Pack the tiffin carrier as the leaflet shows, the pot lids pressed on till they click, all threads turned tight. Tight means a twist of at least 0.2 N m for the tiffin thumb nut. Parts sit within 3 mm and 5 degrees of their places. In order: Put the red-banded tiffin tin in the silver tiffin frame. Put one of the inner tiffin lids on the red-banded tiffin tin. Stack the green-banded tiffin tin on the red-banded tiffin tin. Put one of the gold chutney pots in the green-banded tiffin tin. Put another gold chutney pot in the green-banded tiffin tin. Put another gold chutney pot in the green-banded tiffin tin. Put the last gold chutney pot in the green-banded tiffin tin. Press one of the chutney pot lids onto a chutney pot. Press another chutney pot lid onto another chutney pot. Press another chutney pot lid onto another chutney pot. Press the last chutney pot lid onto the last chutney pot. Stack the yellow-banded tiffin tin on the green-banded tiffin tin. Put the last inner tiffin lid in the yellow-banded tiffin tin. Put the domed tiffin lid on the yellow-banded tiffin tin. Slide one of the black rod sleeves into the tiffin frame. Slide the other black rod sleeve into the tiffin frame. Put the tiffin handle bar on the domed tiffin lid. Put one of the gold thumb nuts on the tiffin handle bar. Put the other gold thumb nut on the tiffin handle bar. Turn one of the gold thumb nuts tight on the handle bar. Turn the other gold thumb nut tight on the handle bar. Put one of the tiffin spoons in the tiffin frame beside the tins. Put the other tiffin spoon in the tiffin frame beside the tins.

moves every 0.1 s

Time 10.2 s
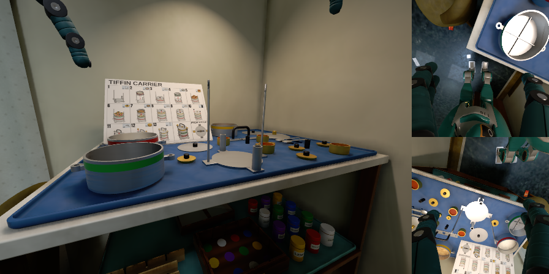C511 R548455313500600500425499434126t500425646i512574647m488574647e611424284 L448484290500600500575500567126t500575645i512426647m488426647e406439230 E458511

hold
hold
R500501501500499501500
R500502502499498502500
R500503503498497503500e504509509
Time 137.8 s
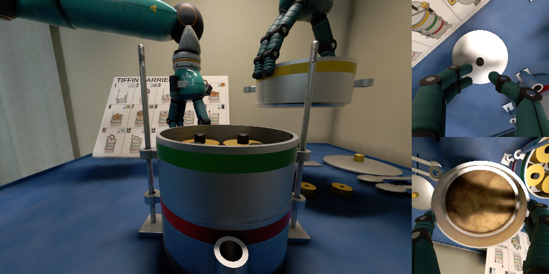C511 R545486317499600500405499469126t500422644i512576645m488575645e596434263 L493518334500600500575500433024t500521645i512480647m488480646e422455313 E516511

R461463486500489500500
R461464483500489500500
R460468479500489500500
R460473473500489500500
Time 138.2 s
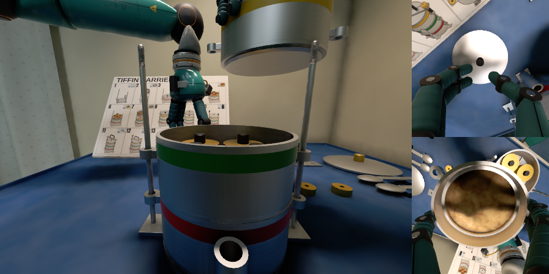C511 R526470309499600500412499452126t500422644i512576645m488575645e585427265 L493518334499600500575500433024t500521645i512480647m488480646e422455313 E516511

R462481467500489500500
R465490463500490500500
R471504464500491500500
R479515469500491500500
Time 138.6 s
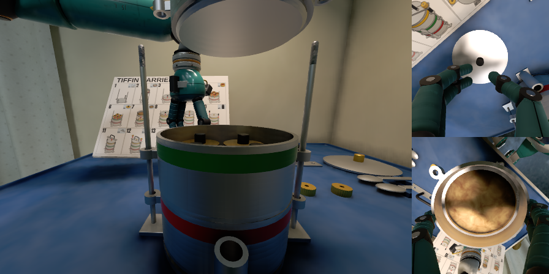C511 R512467296500600500420500441126t500422644i512576645m488575645e579422264 L493518334500600500575500433024t500521645i512480647m488480646e422455313 E516511

R488523480500493500500
R494524491499495500500t500535508i500480506m500475507
R498516497499497500500
R500505499
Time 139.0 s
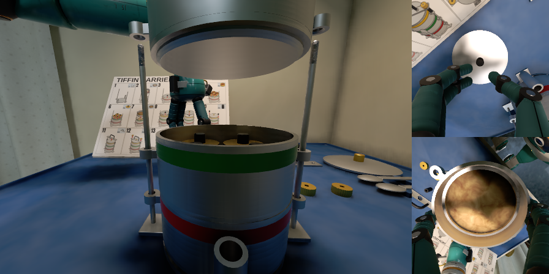C511 R509476290500600500425500434126t500423644i512576645m488576645e578425266 L493518334500600500575500433024t500521645i512480647m488480646e422455313 E516511

hold
hold
R500499500500500501500
R500500501
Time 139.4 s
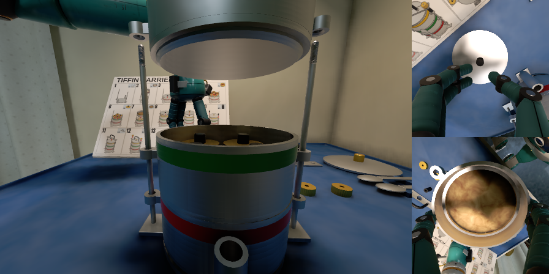C511 R509476290499600500425499434126t500423644i512576645m488576645e579425266 L493518334500600500575500433024t500521645i512480647m488480646e422455313 E516511

R500501501
R500502500
R500503500
R501503500
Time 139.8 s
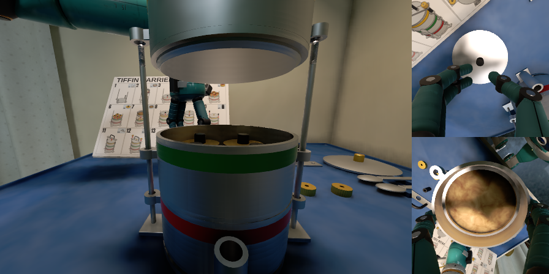C511 R509478290499600500425499434126t500423644i512576645m488576645e579425266 L493518334500600500575500433024t500521645i512480647m488480646e422455313 E516511

R500503500
R500503500
R500503500
hold
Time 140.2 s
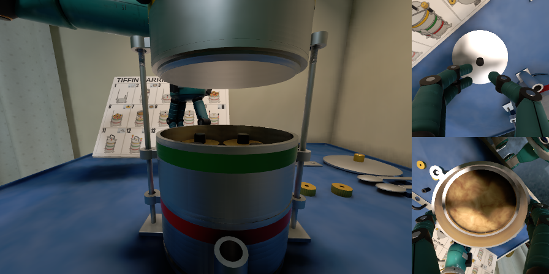C511 R509480290499600500425499434126t500423644i512576645m488576645e579426267 L493518334500600500575500433024t500521645i512480647m488480646e422455313 E516511

hold
hold
R500508500501500500500e502501500
R500518500e502504502
R500524499e503508504
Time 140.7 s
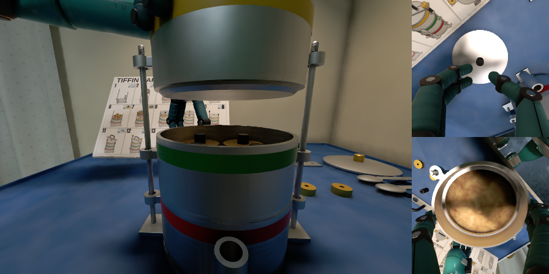C511 R509485290499600501425500434126t500423644i512576645m488576645e580427267 L493518334500600500575500433024t500521645i512480647m488480646e422455313 E516511

R500524499e502509505
R500519500e502508504
R499513500e500505503
R500509500
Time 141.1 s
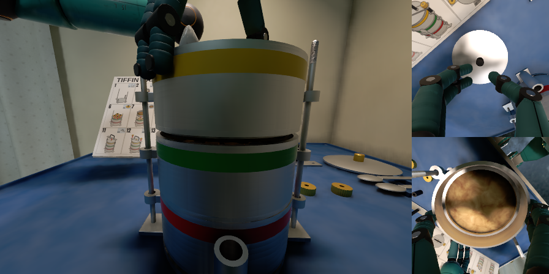C511 R509493290500600501425500434126t500423644i512576645m488576645e580431269 L493518334500600500575500433024t500521645i512480647m488480646e422455313 E516511

R500505500
hold
hold
hold
Rt500517506i500490504m500487505 L502513500
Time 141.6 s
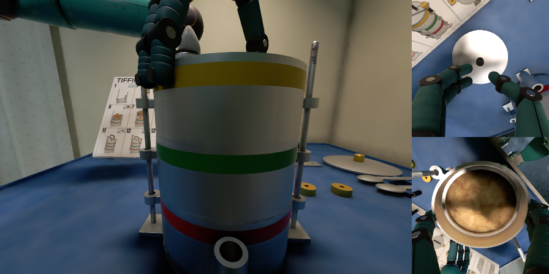C511 R509494290500600501425500434126t500423644i512576645m488576645e580431269 L493519334500600500575500433024t500521645i512480647m488480646e422455313 E516511

Rt500501500i500500501m500500501 L503526500
Rt500498500i500501499m500501499 L502530500500501500500
Rt500497499i500502499m500502499 L501526500
Rt500497499i500503498m500502498 L500520500
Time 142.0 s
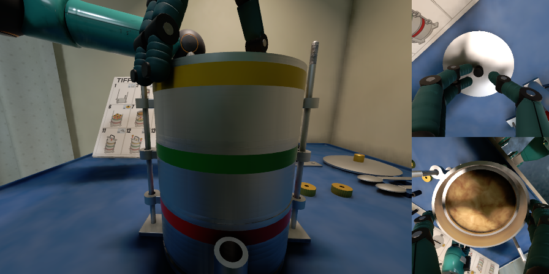C511 R509494290499600501425500434126t500420643i512579644m488579644e580431269 L494531334500600500574500433024t500521645i512480647m488480646e423461314 E516511

R500497500t500492495i500508495m500507495 L500513500t500496500i500504500m500504500
R500485500t500490493i500510493m500510493 L500506500t500495500i500505500
R501472500500501500500t500492494i500506495m500507495 L500502500m500504500
R507469504500506500500t500497497m500504497 Lt500495500i500505500m500505500
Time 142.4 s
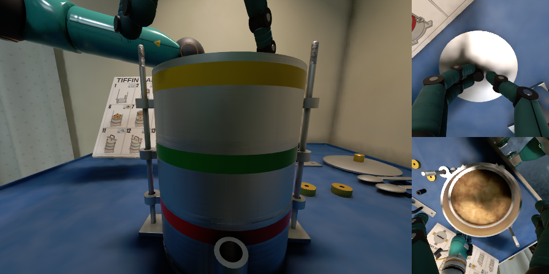C511 R509486291499600501424500435126t500411637i512587638m488587638e580429268 L494533334500600500574500433016t500517645i512484647m488484646e423462314 E516511

R516473508500511500500t500503502i500497502m500498502 Lt500495500i500505500
R528480516500514501500i500497502m500497502 Lt500495500i500505500m500505500
R538488522500515501500t500505503 Lt500498500i500505500m500499500
R544496526500516500500t500506504i500496503m500494504 Lt500495497i500504498m500504498
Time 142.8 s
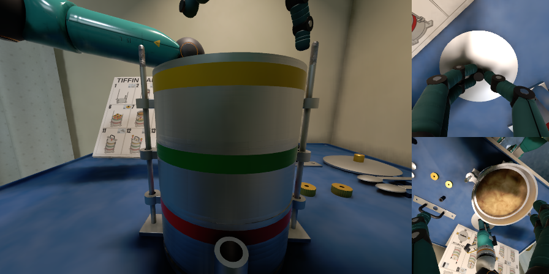C511 R523478298498600501412499452126t500415640i512585640m488585640e587426263 L494533334500600500574500433010t500514646i512487647m488486647e423462314 E516511

R545503527500516500500t500506504i500492505m500491506 Lt500489495i500508496m500509496
R545509526500516500500i500491506m500495503 Lt500487494i500510496m500511496
R544514526500516500500t500508504m500492504 Lt500490496i500507497m500508497
R543518525500517499500t500510503i500493503m500494503 Lt500490496i500507497
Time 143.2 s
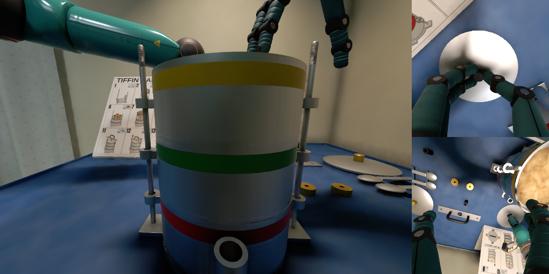C511 R542483309498600501403499475126t500422644i512576645m488577645e598431260 L494533334500600500574500433007t500512645i512488646m488487646e423462314 E516511

R543520525500517500500t500510502i500492501m500491502 Li500507497
R542521525500517500500t500507501i500489501m500489501 Li500508497m500508497
R542522525500517500500t500504500i500491500m500488500 Lt500489495
R542522524500517500500t500506500i500495500m500494500e510511498
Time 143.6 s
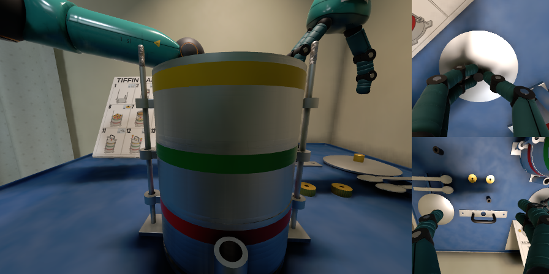C511 R558491318499600501400499498117t500431646i512566647m488565647e604437259 L494533334500600500574500433007t500512645i512488646m488487646e423462314 E516511

R542522524500516500500t500509500i500493500m500493500 Lm500509497
R542521524500516499500t500509500i500495500 Lt500488495i500509497
R543521524500517499500t500508500i500492500m500492500
R543523523500517500500t500507500i500489500m500490500 Li500509496m500510496
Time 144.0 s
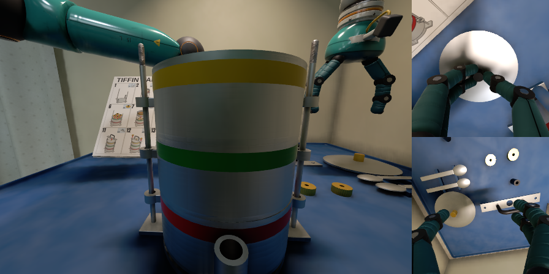C511 R580502329499600500403499526098t500442646i512557647m488557647e607442259 L494533334500600500574500433007t500512645i512489646m488487646e423462314 E516511

R543524521500516500500t500506500i500488500m500492500 Lt500488494i500510496
R543524520501516500500t500506500i500489500m500490500 Lt500487494
R541523518501516500500t500506500i500495500m500492500
R535521515500514499500t500507500i500495500m500495500 Lm500511496
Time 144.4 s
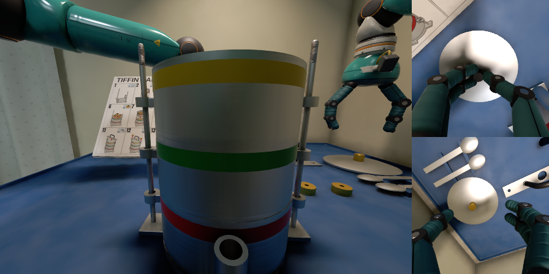C511 R596511336499600500411499545081t500448646i512546647m488547647e608450262 L494533334500600500574500433007t500512645i512489646m488487646e423462314 E516511

R527517511500510499500t500507500i500495500m500495500 Li500510496
R514509506500505499500t500497500i500498500m500499500 Lt500486494
R505502501501502500500t500503500i500494500m500493500
Ri500499500m500498500
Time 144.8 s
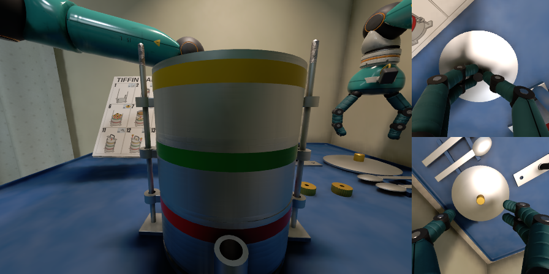C511 R604515338499600500416499554073t500452646i512542647m488542647e607453264 L494533334500600500574500433006t500512645i512489646m488487646e423462314 E516511

R500500500i500499500
Rt500504499
Rt500504500i500495500m500495500 L500498500
Rt500506500i500492500m500492500 L500486500500501500500
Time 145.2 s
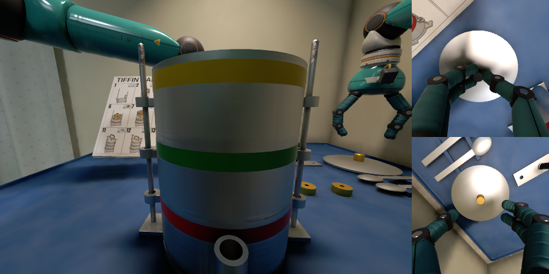C511 R603515338499600501416499554065t500458646i512540647m488539647e607453264 L494532334500600500574500433006t500512645i512489646m488487646e423462314 E516511

Rt500512500i500488500m500488500 L501471499500502500500
Rt500512500i500488500m500488500 L502457498500505500500e500477496
Rt500512500i500488500m500488500 L503449496500508500500
Rt500512500i500493500m500495500 L505446494500509500500
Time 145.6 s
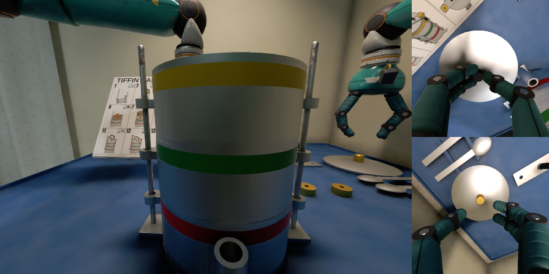C511 R603515338499600501416499554038t500471646i512526647m488526647e607453264 L495514333500600500568500427006t500512645i512489646m488487646e423454313 E516511

Rt500506500i500495500m500495500 L506448492500509501500
Rt500505500i500496500m500496500 L507448489500509501500
Rt500505498i500495499m500494499 L508449485500509500500
Rt500502500i500498500m500498500 L510453479500509500500
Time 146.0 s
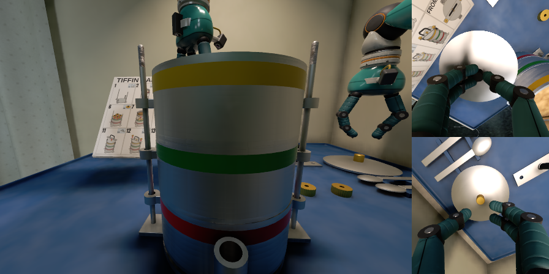C511 R603516338499600501416499554026t500478645i512521646m488521646e607454264 L498491327500600500557500418006t500512645i512489646m488487646e426445311 E516511

Rm500499500 L511458471499509500500e511477494
L513467462499509500500
L514476456500509500500
L514486451500509500500
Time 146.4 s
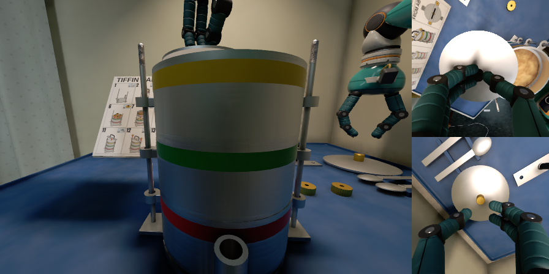C511 R603515338499600501416499554026t500478646i512521647m488521647e607453264 L503479313500600500547500412006t500512645i512489646m488487646e430437309 E516511

L513495450500508500500
L512505453499507500500e514491498
L510513459499507500500
L506519472499506500500
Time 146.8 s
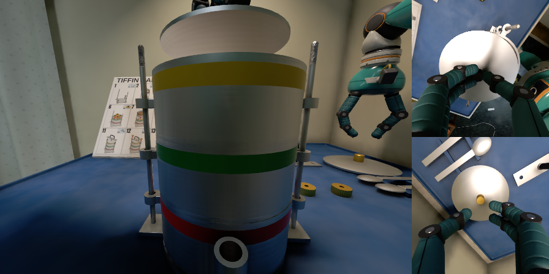C511 R603515338499600501416499554026t500478646i512521647m488521647e607453264 L508481291500600501535501406006t500511645i512489646m488487646e436433308 E516511

L503521485499504500500
L501514495
L500505499500501500500
hold
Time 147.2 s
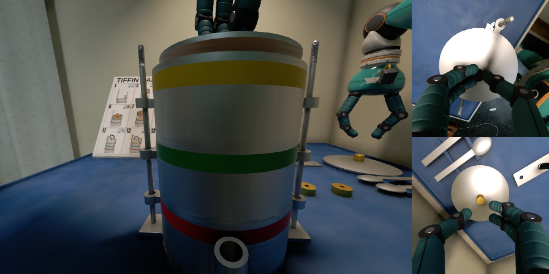C511 R603515338499600501416499554026t500478646i512521647m488521647e607453264 L509486289500600500533500406006t500511645i512489646m488487646e438435309 E516511

hold
L499502500
L499505500501500501500
L499509500i500511495m500512495
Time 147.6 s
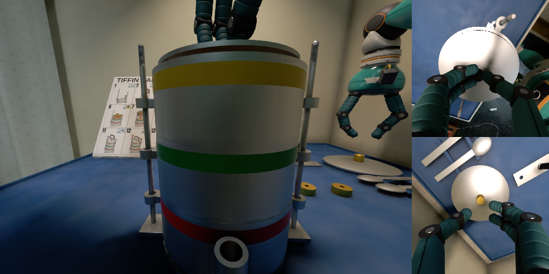C511 R603515338499600501416499554026t500478646i512521647m488521647e607453264 L508488289499600501533501405006t500511645i512489646m488487646e438436309 E516511

L500512500
L500514500
L500513499
L500510500
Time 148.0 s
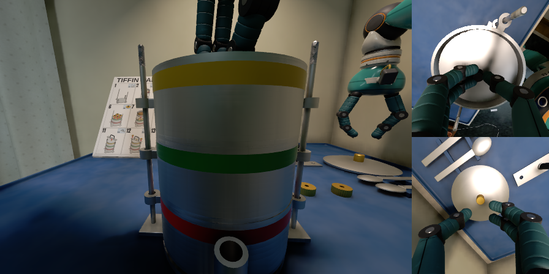C511 R603515338499600501416499554026t500478646i512521647m488521647e607453264 L508493289499600501533502406006t500512645i512489646m488487646e438438311 E516511

L500507500
hold
hold
hold
R500513499499500500500 Lt500493497i500505498m500506498
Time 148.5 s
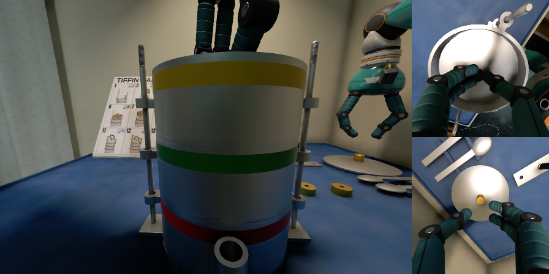C511 R603515338499600501416499554026t500478646i512521647m488521647e607453264 L508495289499600501533502406006t500512645i512489646m488487646e438439311 E516511

R500526499 L500499500t500499500i500501500m500501500
R500531499499501499500 Lt500502500i500498500m500498500
R500526500 Lt500503500i500497500m500497500
R500519500 L500498500t500504500i500496500m500496500
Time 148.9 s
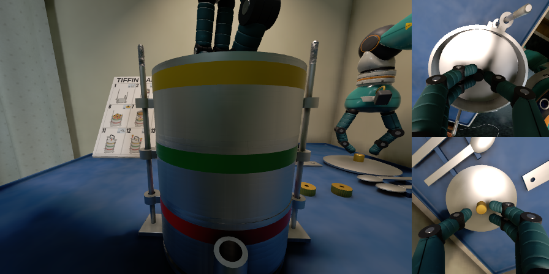C511 R603527338500600499416501554026t500478646i512521647m488521647e607459265 L508494289499600501533501406011t500514645i512487646m488485646e438439311 E516511

R500513500t500505500i500496500m500496500 L500495500500499500500t500506500i500494500m500495500
R500506500t500506500i500495500m500495500 L500485501500497500500
Ri500495500m500495500 L501476504500495500500
Rt500506500i500495500m500495500 L505473514500490500500t500502500m500499500e499486494
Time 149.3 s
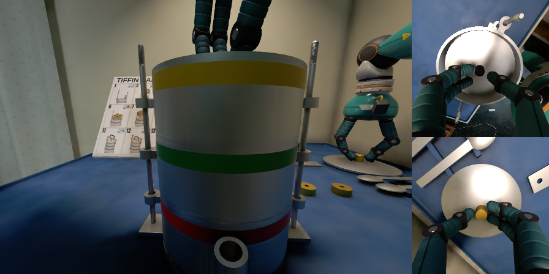C511 R603530338500600499416501554017t500483646i512517647m488517647e607460265 L509488290499600501537502407021t500520645i512482646m488481647e438437310 E516511

Rt500506500i500495500m500495500 L508478524500484500500i500499500
Rt500506500i500495500m500495500 L511488535500481500500t500501500i500499500
R500501500t500500499i500495500m500499500 L513500540500481500500
Rt500503499i500499500m500498500 L514511542500481500500
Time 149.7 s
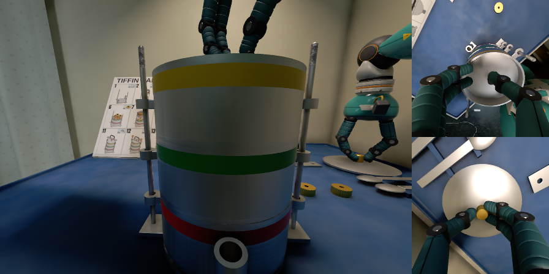C511 R604530338500600499416501554011t500486647i512513647m488514647e607460265 L513483303499600500559501419023t500521645i512481646m488481647e440435309 E516511

Rt500509497i500495498m500494498 L513520540501481499500
Rt500516494i500492496m500490496 L512525538501481499500e509511505
Rt500519491i500488494m500486494 L511528536501481500500
Rt500517492i500488495 L511530534501480500500
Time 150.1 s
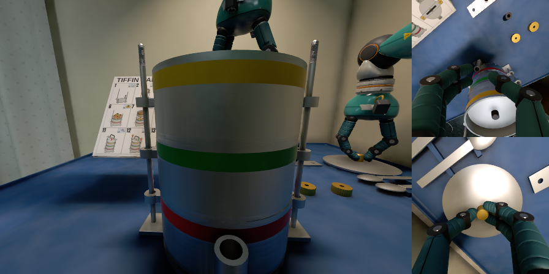C511 R604530338500600499416501555009t500487646i512512647m488514647e607460265 L518491318499600500577501437023t500521645i512480646m488481647e445440312 E516511

Rt500517492 L511531532501481499500
L511532532500481499500
Rt500512495i500492497m500490496 L510531531500481499500
L509528527501483500500
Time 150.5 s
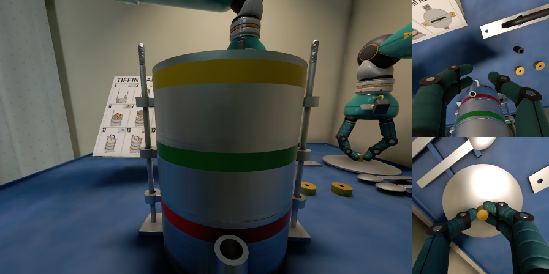C511 R604530338500600499416501554008t500488646i512512646m488513647e607460265 L523504332499600499592501461023t500521645i512480646m488481647e452448314 E516511

L507522522501487500500
L504513513501492500500
hold
hold
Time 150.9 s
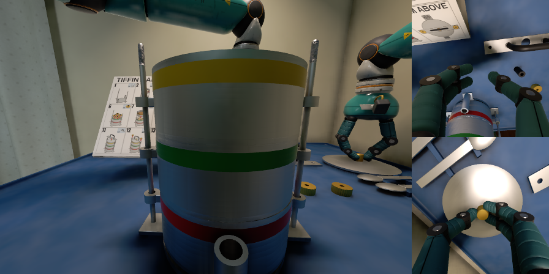C511 R604530338500600499416501554008t500488646i512512646m488514647e607460265 L525512339499600500597501477023t500521645i512480646m488481647e455451315 E516511

hold
R499486500500498500500
R497472499500495500500
R488461494500491500500
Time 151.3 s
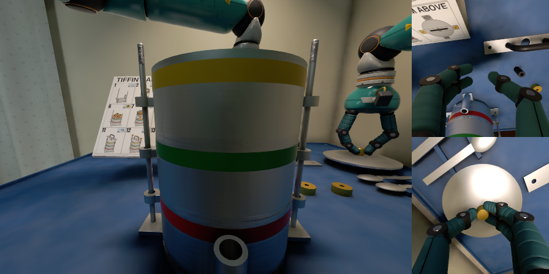C511 R603526338500600499415501553008t500488646i512512646m488514647e607457264 L525512339499600500597501477023t500521645i512480646m488481647e455451315 E516511

R477460489500487500500i500491497m500489496
R468461485500486500500t500514494i500490496m500487495e501473491
R464466482500486500500t500516493i500488496m500486495
R461469481500486500500t500517492i500488495m500486494
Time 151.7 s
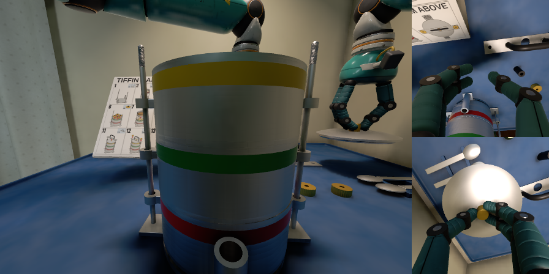C511 R593510333500600500407501536008t500488646i512512646m488514647e608447260 L525512339499600500597501477023t500521645i512480646m488481647e455451315 E516511

R459472480499486501500
R459473480499487501500
R459473479500486500500
R458473479500486500500
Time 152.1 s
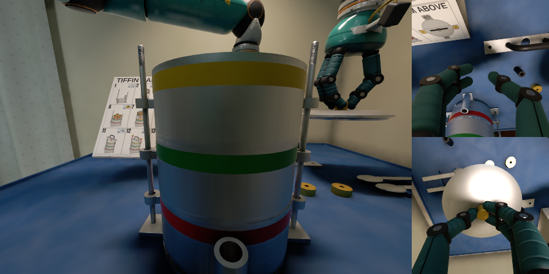C511 R573497324500600500401500514008t500488646i512512646m488514647e607440258 L525513339499600500597501477023t500521645i512480646m488481647e455451315 E516511

R458473480499486500500
R459473482499486500500
R458472482499485500500
R458472481500485501500
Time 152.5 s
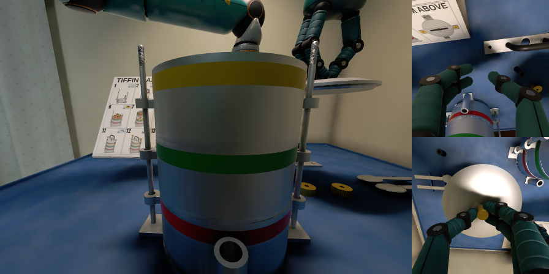C511 R557486317500600500400500495008t500488646i512512646m488514647e601433259 L525513339499600500597501477023t500521645i512480646m488481647e455451315 E516511

R458473481500486501500
R458475480500486500500
R457478478500487500500e477483503
R457482475499487500500e477484502
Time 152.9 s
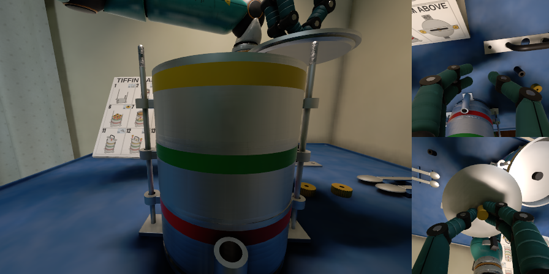C511 R536474308500600500404500472008t500488646i512512646m488514647e592427261 L525513339499600500597501477023t500521645i512480646m488481647e455451315 E516511

R457486472499487500500
R458494471500487500500
R461501471500488501500
R467513475500488501500
